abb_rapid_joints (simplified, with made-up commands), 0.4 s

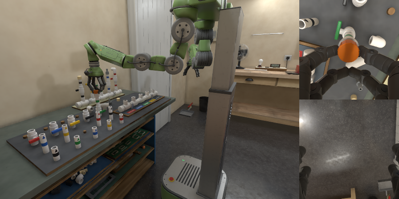R joints 62 -24 87 54 109 160 56, 261 -542 164, 0 -1 -100, 99 -16 0, 126, tips 18 -74 147, 18 74 147, -18 74 147, -18 -74 147. L joints 23 13 70 27 57 -144 -131, 548 395 176, -1 0 -100, 97 26 -1, 23, tips 18 18 147, 18 -21 146, -18 -6 142, -18 6 142. Torso joints 717. Base. Camera -234 993 417, 52 -79 -31, -84 -54 -2
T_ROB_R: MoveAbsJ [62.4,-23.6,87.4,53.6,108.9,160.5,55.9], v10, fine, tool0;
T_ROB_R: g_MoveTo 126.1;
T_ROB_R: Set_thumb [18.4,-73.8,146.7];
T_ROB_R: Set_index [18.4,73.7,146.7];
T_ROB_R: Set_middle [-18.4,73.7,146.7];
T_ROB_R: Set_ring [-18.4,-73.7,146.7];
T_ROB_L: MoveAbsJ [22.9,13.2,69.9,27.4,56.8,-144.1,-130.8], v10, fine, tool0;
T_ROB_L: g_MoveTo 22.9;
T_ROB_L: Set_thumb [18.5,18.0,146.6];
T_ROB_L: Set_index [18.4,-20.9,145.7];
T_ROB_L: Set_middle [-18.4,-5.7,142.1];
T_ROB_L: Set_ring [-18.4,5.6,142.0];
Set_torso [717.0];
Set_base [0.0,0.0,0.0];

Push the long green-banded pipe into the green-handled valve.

T_ROB_R: MoveAbsJ [62.3,-23.6,87.4,53.6,108.8,160.5,55.9], v10, fine, tool0;
T_ROB_R: Set_middle [-18.4,73.6,146.7];
T_ROB_L: MoveAbsJ [22.9,12.3,67.9,29.3,55.2,-142.0,-132.4], v30, fine, tool0;
T_ROB_L: g_MoveTo 7.5;
T_ROB_L: Set_thumb [18.5,-0.3,139.2];
T_ROB_L: Set_index [18.4,5.2,135.2];
T_ROB_L: Set_middle [-18.4,4.5,136.9];
T_ROB_L: Set_ring [-18.4,-4.6,136.8];
Set_base [0.0,0.1,0.0];
